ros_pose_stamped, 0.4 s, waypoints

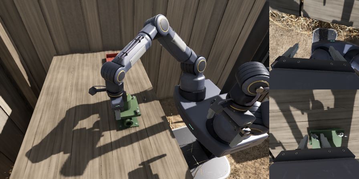R 548 -24 91, 0 0 -100, -6 -100 0, 44. L 220 221 173, 0 0 -100, 0 -100 0, 110. Base. Camera 607 440 641, -22 -72 -66, -96 29 0
right_pose: {position: {x: 0.5479, y: -0.0237, z: 0.0908}, orientation: {x: 1.000, y: -0.030, z: 0.001, w: 0.002}}
right_gripper: {position: 0.0437}
left_pose: {position: {x: 0.2200, y: 0.2205, z: 0.1728}, orientation: {x: -1.000, y: 0.000, z: 0.001, w: 0.000}}
left_gripper: {position: 0.1100}
base: {forward: 0.0000, left: 0.0000, turn_left: 0.000}

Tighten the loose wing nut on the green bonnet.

right_pose: {position: {x: 0.5192, y: -0.0220, z: 0.0907}, orientation: {x: 0.945, y: 0.326, z: 0.001, w: 0.001}}
left_pose: {position: {x: 0.2198, y: 0.2204, z: 0.1729}, orientation: {x: -1.000, y: 0.000, z: 0.001, w: 0.000}}
